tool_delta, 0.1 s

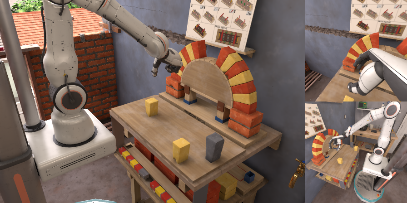R 47 444 1196, -23 85 47, 79 -12 60, 68, tips 21 22 177, 33 111 178, 9 111 178, -14 57 94, -30 55 85. Base. Camera 709, 0 46 89, 100 1 0

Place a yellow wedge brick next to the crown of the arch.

R479469537503498503501t500500500i500500500m500499500r500500500l500500500 B500500500
